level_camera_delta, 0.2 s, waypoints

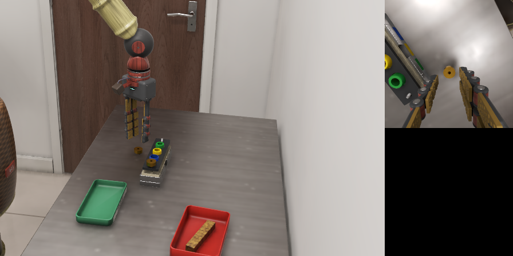R -125 678 1311, 0 100 -1, -80 1 61, 39. Camera 747, 2 45 90, 100 -5 0

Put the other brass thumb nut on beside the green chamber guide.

R499508500501500499500
